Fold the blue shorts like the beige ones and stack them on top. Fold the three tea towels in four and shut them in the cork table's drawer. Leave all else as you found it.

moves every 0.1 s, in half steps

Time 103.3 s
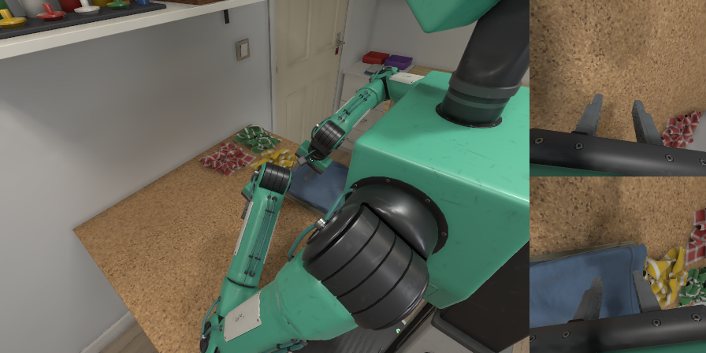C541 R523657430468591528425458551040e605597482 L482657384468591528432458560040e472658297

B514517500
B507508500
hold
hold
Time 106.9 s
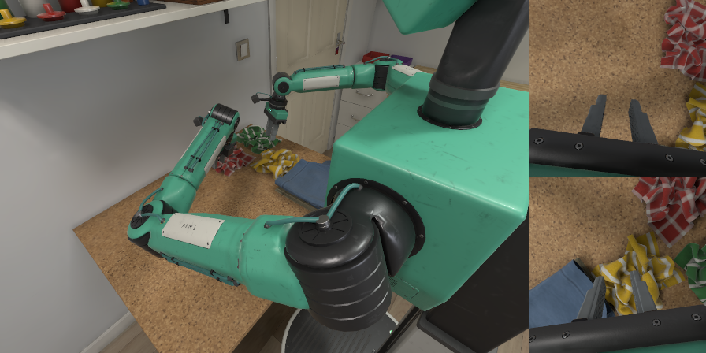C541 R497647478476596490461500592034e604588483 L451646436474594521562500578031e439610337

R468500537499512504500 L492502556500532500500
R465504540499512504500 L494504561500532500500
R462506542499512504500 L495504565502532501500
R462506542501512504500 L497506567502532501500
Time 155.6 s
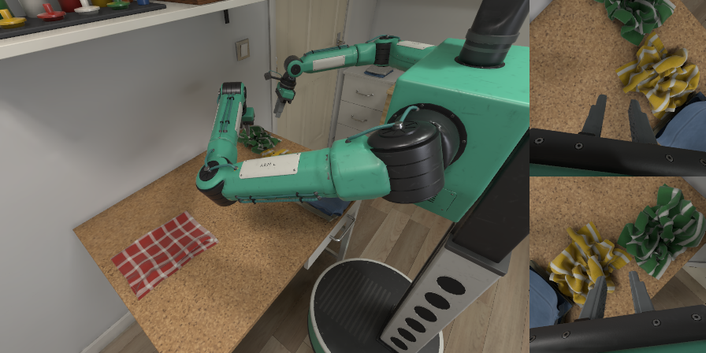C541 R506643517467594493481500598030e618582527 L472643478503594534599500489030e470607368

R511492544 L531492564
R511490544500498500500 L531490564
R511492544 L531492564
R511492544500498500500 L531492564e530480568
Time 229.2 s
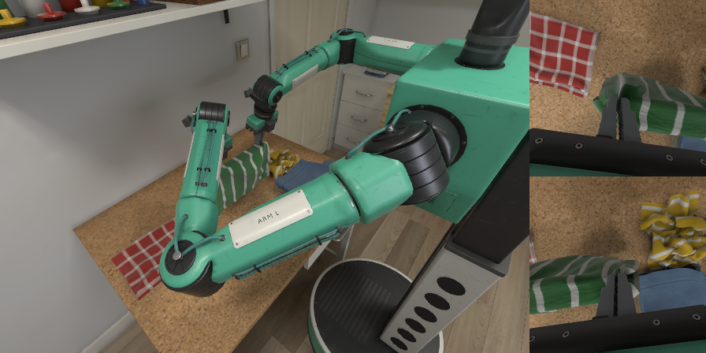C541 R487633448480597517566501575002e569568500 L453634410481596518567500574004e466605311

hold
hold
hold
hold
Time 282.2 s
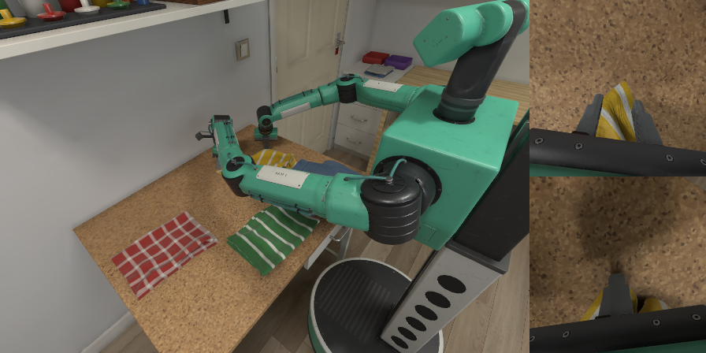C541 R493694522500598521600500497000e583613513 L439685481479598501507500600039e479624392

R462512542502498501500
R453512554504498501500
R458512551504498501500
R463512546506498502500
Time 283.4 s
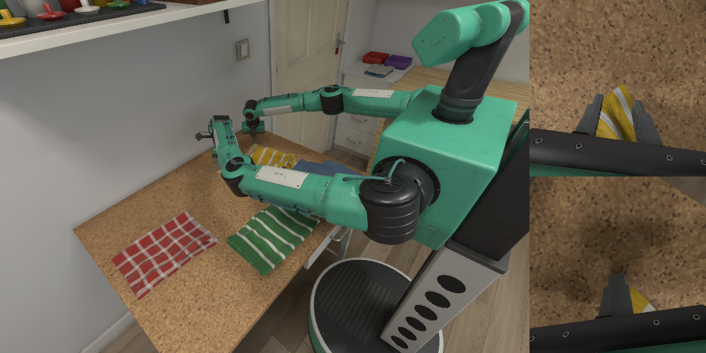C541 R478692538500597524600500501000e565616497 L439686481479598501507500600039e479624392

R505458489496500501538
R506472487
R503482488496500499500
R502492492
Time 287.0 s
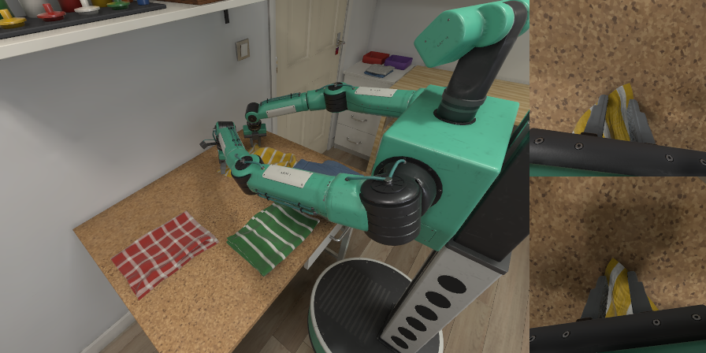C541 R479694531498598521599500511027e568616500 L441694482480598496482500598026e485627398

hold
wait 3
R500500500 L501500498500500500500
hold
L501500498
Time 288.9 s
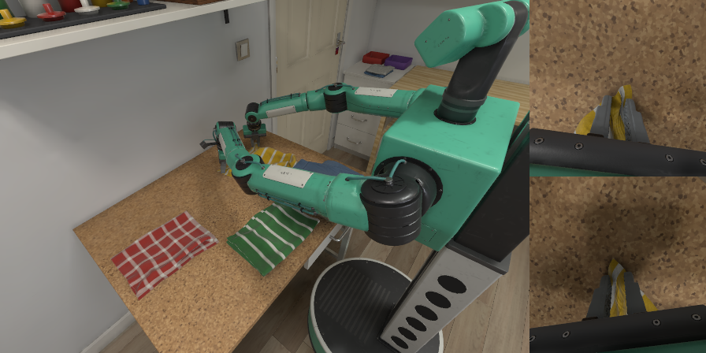C541 R479694532498598522599500511018e568616500 L441694482479598497482499598017e485628398

R499516496500500500493 L504512499498500499494
L504514501
R499514496498500499495 L504514501501500498495
hold
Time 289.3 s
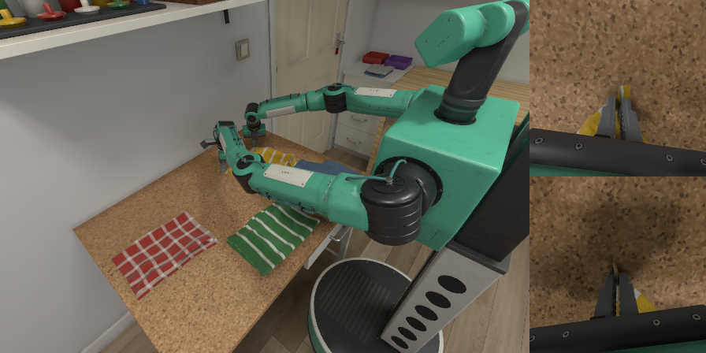C541 R478694531498598521599500510006e568616499 L441694483479598497481499598007e486627399

R501514496
R501514496500500500503
R501514496500500500495
hold
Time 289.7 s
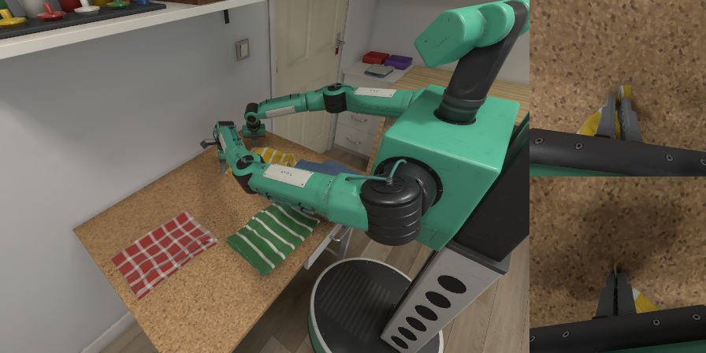C541 R478694531498598522599500510003e568616499 L441694483479598497481499598007e485627399

L504514499
R501516496
hold
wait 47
R503498495499500502500 L505496497500502500500
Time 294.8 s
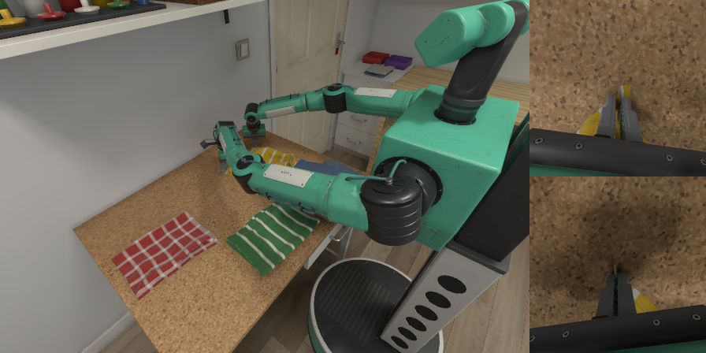C541 R478694531498598522599500510003e567616499 L441694483479598497481499598007e485627399

R504482493501500502500 L505480495501502502500
R506464493503500503500 L502462492503500505495
R507450489503500505500 L505448489505500505500
R509448490504500507500 L505446489507500506500
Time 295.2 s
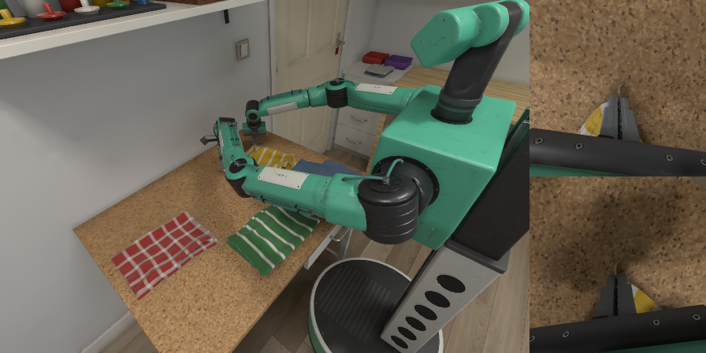C541 R478688530495597523599502511003e572612504 L442688482477597498482497598002e481627393

R509452488508500510500e522466525 L505450489508500508500
R507450487510502511500 L504450486508502510500
R508446484508502510500 L503448482507502512500
R509446480508500510500 L505446481507500512500
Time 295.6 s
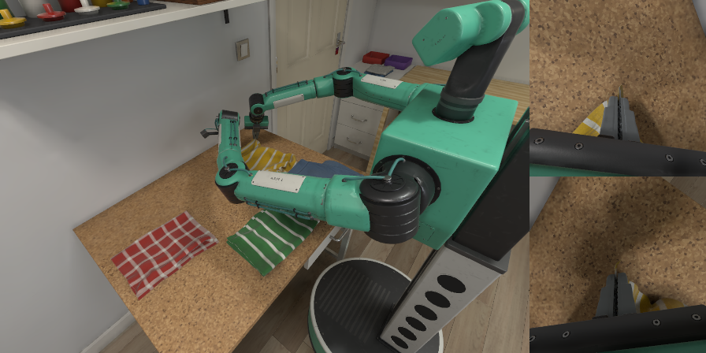C541 R479679528489595529599509510003e578604510 L443678480471596504483491598002e475624385

R509446480510500511500 L505444481508500510500e477484469
R510446478508502510500 L505446481510500511500e476478467
R508446477508502510500 L504446478510500511500e479482470
R507446475510502511500 L504448476508502510500
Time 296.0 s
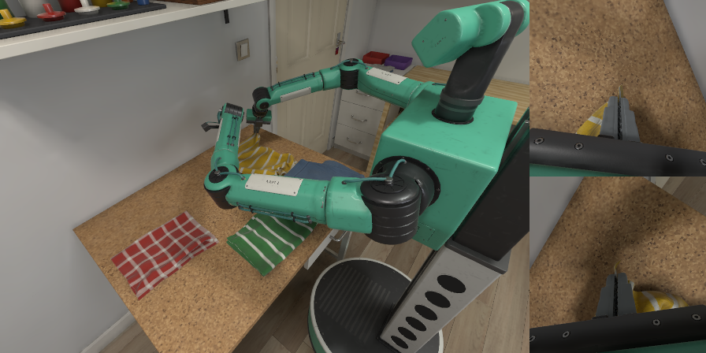C541 R481667523482592534598516510003e584597514 L444667476463592510484483597002e469620377

R509448475510502511500e513468506 L505448474507502512500
R509450473510500511500 L503448474509500513500e483486469
R508450471508500510500 L503448472510500511500
R506448469508502510500 L504448468508500510500
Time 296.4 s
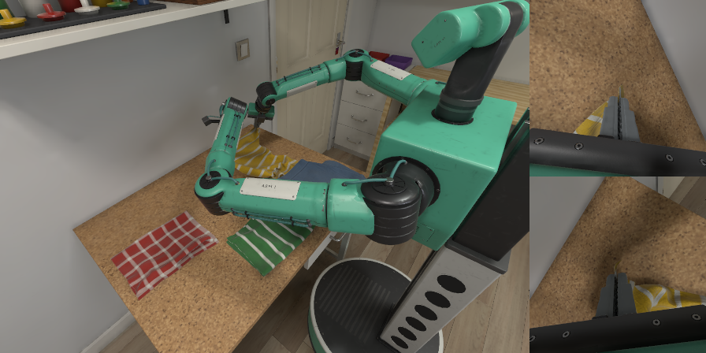C541 R482654517473587541596524511003e587589516 L445654470455587517487475596002e465617369

R507452467510502511500 L503452466508502510500
R505450466510500511500 L502448468508502510500
R505450464508500510500 L503448466507500512500
R505448464508502510500 L501448465509500513500
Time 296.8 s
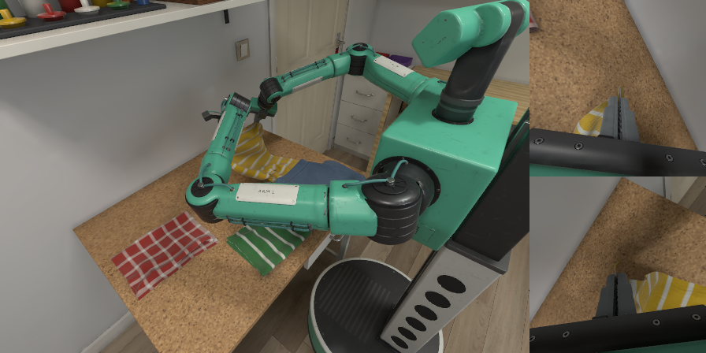C541 R483645511468583546595530512003e589584516 L445645464449583522490469595002e462614361

R505450464510502511500 L501450463510500511500e488482460
R503448464510502511500 L501450463510500511500
R503450464510502511500 L501448465507502512500
R504450462510502511500e491470487 L499448465508502510500
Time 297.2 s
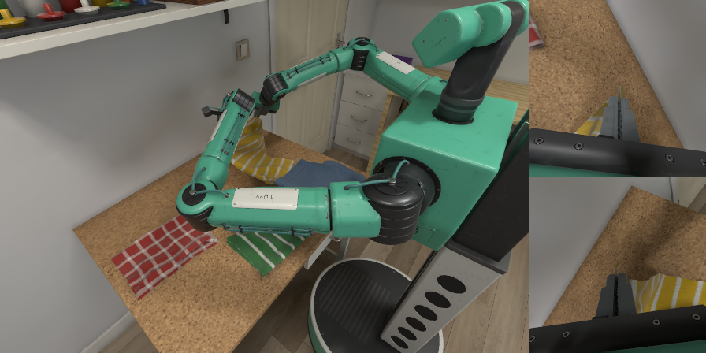C541 R484634503462577552592537513003e589579515 L445634457442577528494462592002e460611352

R504448462510502511500 L499450465508502510500
R504446462508502510500 L498450462508502510500
R502450459508502508500 L498448462508502510500
R501448459510502509500 L496446460510502511500
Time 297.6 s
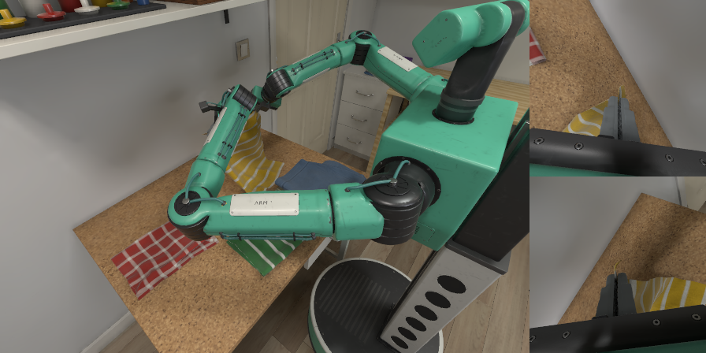C541 R484622494456569557589544515003e587573512 L445622448437570534499455589002e458608343

R501450457510502511500 L494448459510502511500e497480456
R501448457508502510500 L494448459508502510500
R499448458508502510500e482470475 L496448460508502510500
R496448460510502511500 L494448461508500510500
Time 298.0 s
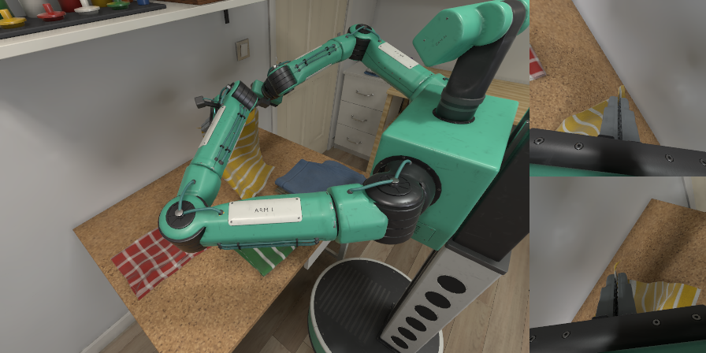C541 R483611484452562562585549516003e583566507 L444611440433562540504450586002e458604333

R494446459510502509500 L490446460508500510500
R494446461508502508500 L490446460508502508500
R493448463508502508500 L490448460508500508500
R491448463508500508500e481472468 L490446460508500510500e504482460
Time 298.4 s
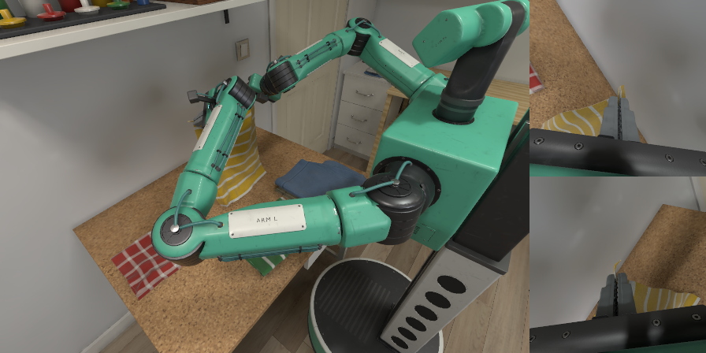C541 R481600475449555566582553519003e579561501 L441600431429556544508445583002e459602324

R489446462508500508500e482470466 L487446462506500510500e506480460
R487446462506500508500e481472464 L486444459506500508500
R485446461506500508500 L484444459506500508500
R485446463508500508500 L484446460508500508500
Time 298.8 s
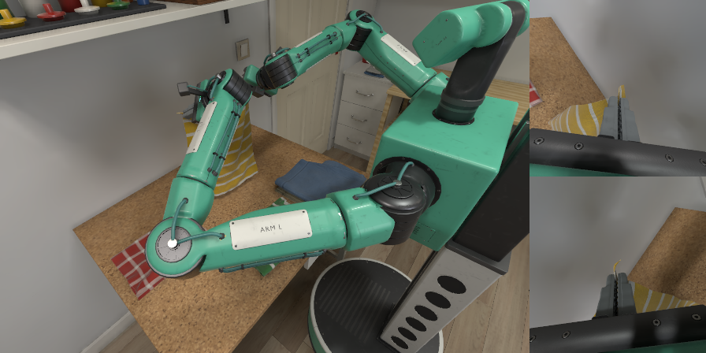C541 R478589467446549569579557522003e575554493 L438589422426549546512441580002e460598314

R484450465508500508500 L485450463506498508500
R491468479 L492466477
L498486493501500502500
hold
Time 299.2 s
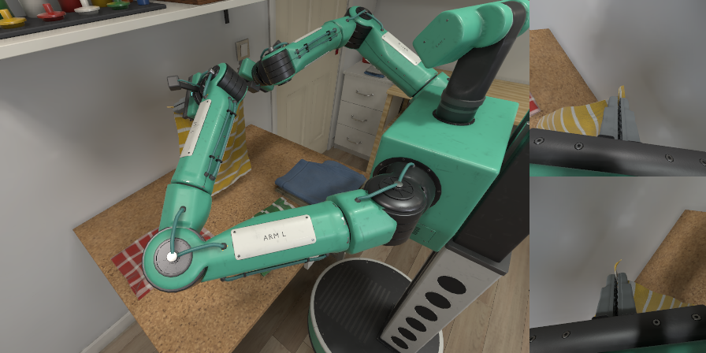C541 R475582461444544570577559524003e573552489 L435582417424545548513439578002e461597310

hold
hold
R504498499 L503498497
hold
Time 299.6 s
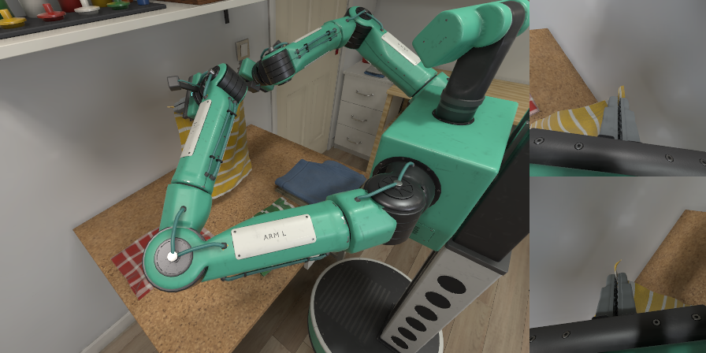C541 R475582462444544570577559524003e573552489 L435582417424545548513439578002e461597310

hold
hold
hold
hold
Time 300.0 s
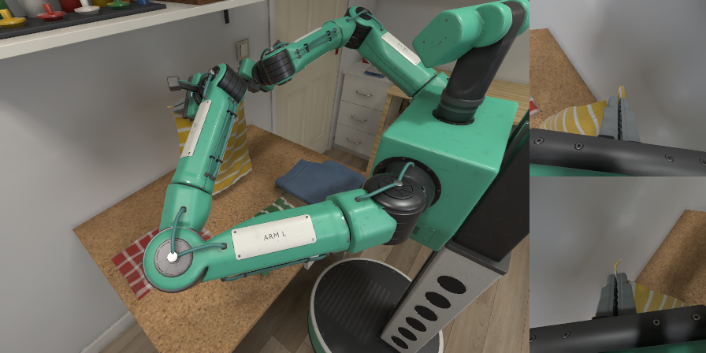C541 R475582461444544570577559524003e573551489 L435582417424545548513439578002e461597310

hold
hold
hold
hold
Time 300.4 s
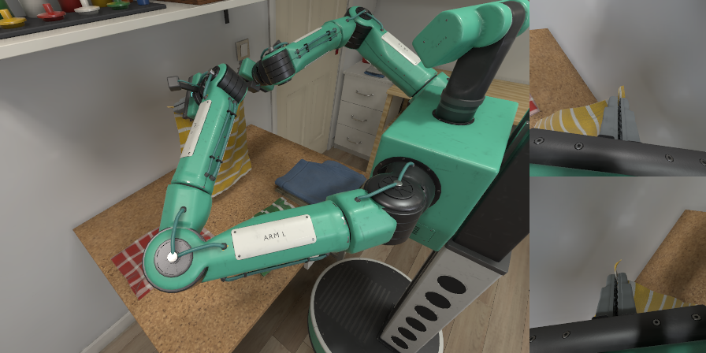C541 R475582461444544570577559524003e573551489 L435582417424545548513439578002e461597310

hold
hold
hold
hold
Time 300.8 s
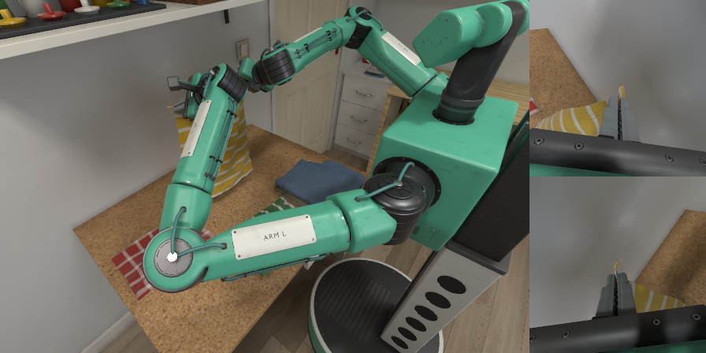C541 R475582461444544570577559524003e573551489 L435582417424545548513439578002e461597310

hold
hold
hold
hold
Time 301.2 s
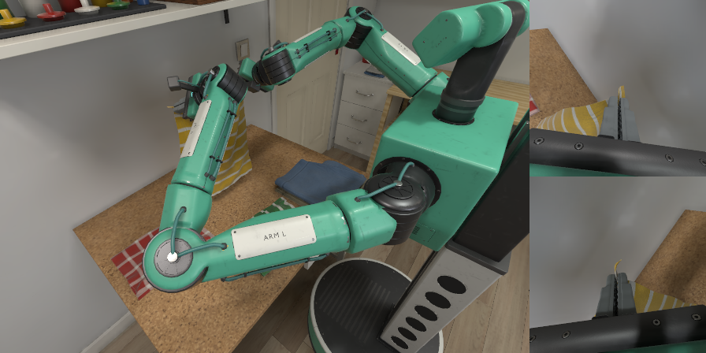C541 R475582461444544570577559524003e573551489 L435582417424545548513439578002e461597310

hold
hold
hold
hold
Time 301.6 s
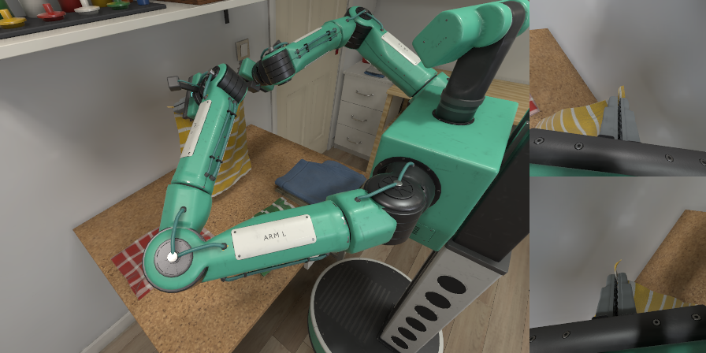C541 R475582461444544570577559524003e573551489 L435582417424545548513439578002e461597310

hold
hold
hold
hold
hold
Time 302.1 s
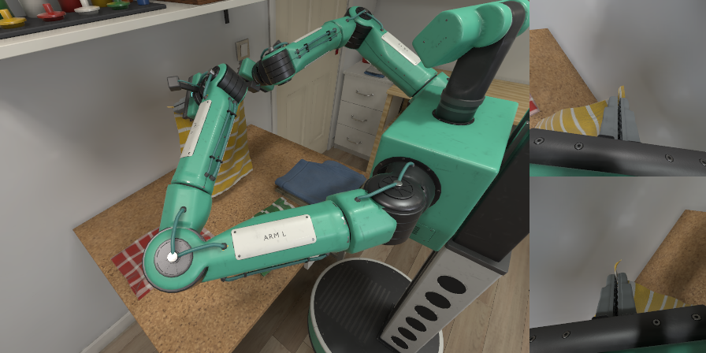C541 R475582461444544570577559524003e573551489 L435582417424545548513439578002e461597310

B498504500
B495512500
B490522500
B486531501
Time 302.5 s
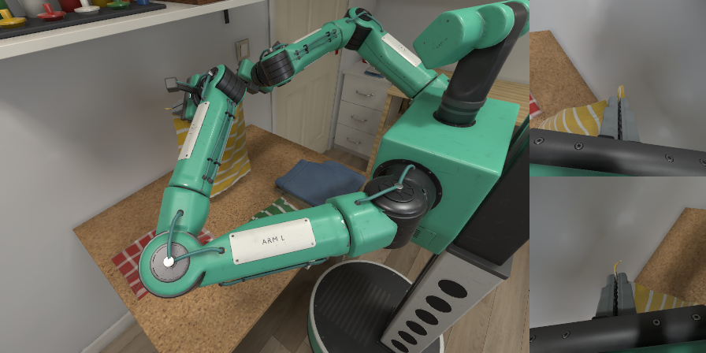C541 R474583458444544570577559524003e571551484 L434582413424545548513440579002e460597304

B482539501
B479546501
B476552501
B474557501
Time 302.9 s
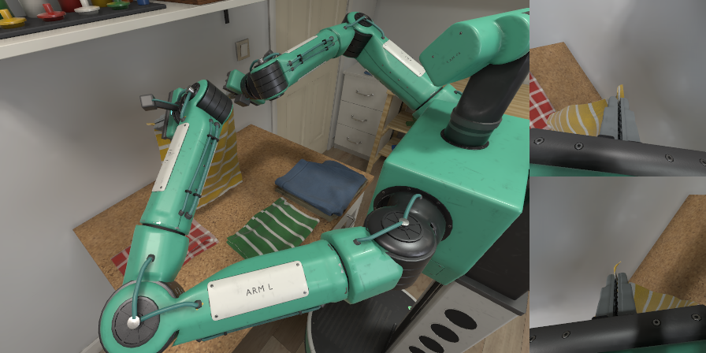C541 R468582436444544570577559524003e565551463 L428582392424545547513439578002e454597283

B473560501
B472562502
B472563502
B472562502
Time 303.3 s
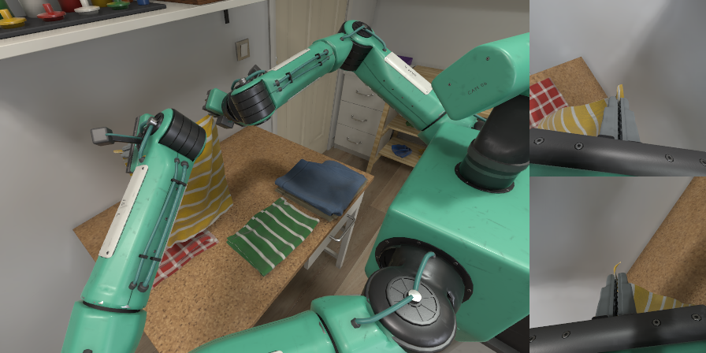C541 R460582411444544570577559524003e556552435 L420582366424545547513439578002e447597255

B473559501
B475555501
B478550501
B480543501
